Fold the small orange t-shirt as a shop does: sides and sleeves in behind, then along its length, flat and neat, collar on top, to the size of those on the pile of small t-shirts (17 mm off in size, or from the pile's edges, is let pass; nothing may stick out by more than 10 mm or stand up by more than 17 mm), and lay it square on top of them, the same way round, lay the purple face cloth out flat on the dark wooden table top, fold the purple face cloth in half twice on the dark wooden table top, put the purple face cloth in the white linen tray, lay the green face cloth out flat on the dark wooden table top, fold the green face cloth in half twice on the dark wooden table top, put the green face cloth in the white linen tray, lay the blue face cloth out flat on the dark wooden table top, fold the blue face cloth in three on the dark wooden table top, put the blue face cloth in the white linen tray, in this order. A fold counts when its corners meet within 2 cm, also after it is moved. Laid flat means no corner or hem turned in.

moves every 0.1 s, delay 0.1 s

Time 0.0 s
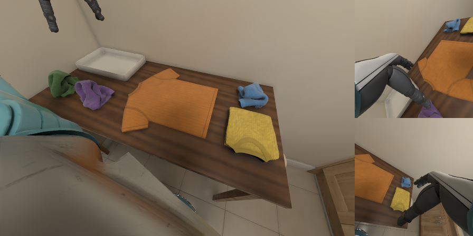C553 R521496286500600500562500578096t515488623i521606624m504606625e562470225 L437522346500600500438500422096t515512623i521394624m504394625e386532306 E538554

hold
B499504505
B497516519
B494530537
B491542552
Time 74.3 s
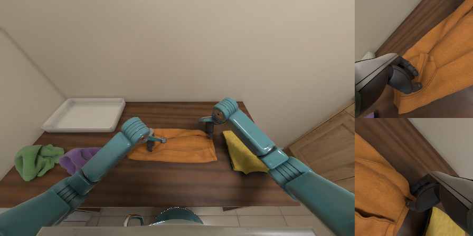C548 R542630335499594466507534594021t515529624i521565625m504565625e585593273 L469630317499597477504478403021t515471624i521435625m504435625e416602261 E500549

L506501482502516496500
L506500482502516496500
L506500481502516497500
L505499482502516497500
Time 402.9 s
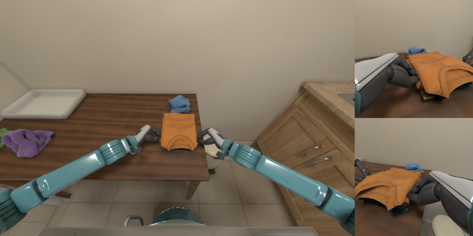C548 R526626325434573517502479598000t513548622i521549625m504549625e612589245 L479625329567573514498521402000t513452622i521452625m505450625e389589253 E500549

hold
hold
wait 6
R502500500 L498500500
R505500500 L496500500499500499500
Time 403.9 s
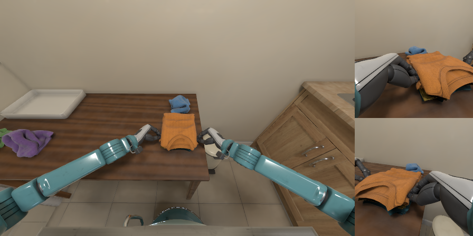C548 R526626325434573517502479598000t513548622i521549625m504549625e612589245 L479625329567573514498521402000t513452622i521452625m505450625e389589253 E500549

R507499500500499500500 L493499500
R509498500 L491498500
R509496500 L491497500
R509495500 L491496500
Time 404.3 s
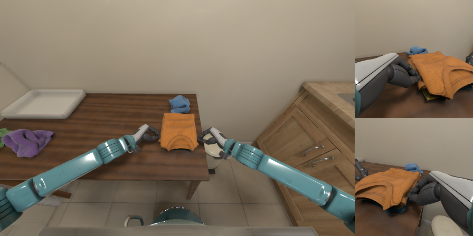C548 R529625325434573517501479598000t513548622i521549625m504549625e615586245 L476624329568572514498520402000t513452622i521452625m505450625e387587252 E500549

R508494500 L491494500
R508493500t505521490i498483492m501492496 L492493500
R506493500t503516492i499487494m500495497 L494494500
R504494500t502510494i500491496m499497498 L496495500t505477488i497517491m500509495
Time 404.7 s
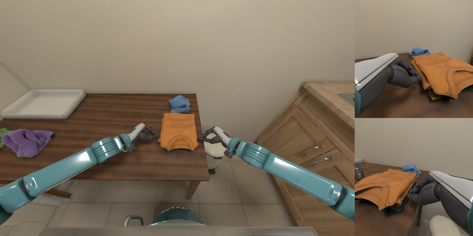C548 R532623325434573517501479598000t513548622i521550625m505549625e617583245 L473622329568572514498520402000t513452622i521452625m505450625e384584252 E500549

R502497500t501504497i499495498m498499499 L498497500
Rt500500499i498500500m499500500 Lt504483491i498513494m500507496
Rt500496500i499502501m500501501 Lt502490495i499508497m500504498
Lt502495497i501505498m500502499
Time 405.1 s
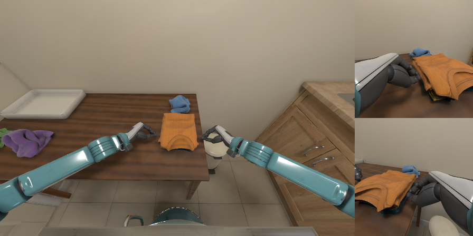C548 R533622325433573517501479598000t513547622i523550625m502550625e618582244 L472621329568572514498520402000t512452622i519450625m503450625e383583252 E500549

Rt500498500 Lt502500499i503503500m500501500
Lt500504500i500499501m500499501
R500501499 L500501499e499498501
R500502496 L500503496e499499499
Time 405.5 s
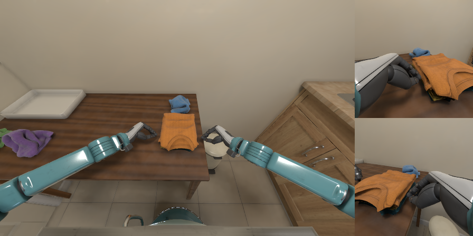C548 R533622325434573517501479598000t513545621i523551626m503550626e618582244 L472621329568572514498520402000t513454622i524450626m503450626e383583252 E500549

R499503493499500500500 L500505494
R499504490 L500506492
R499505490 L500507491501500501500
R498505492 L501507492
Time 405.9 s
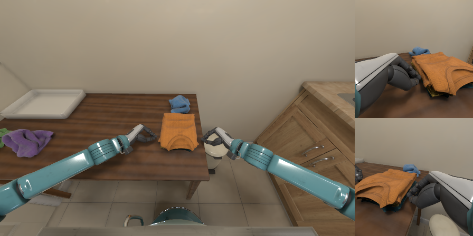C548 R533623322434573516501480598000t513545621i523551626m503550626e618583242 L472623327568572514498520402000t513456622i523451625m503449626e383584250 E500549

R497504494 L502506494
R497504495 L502504496
R495504497 L504503497
R492503498 L508502498
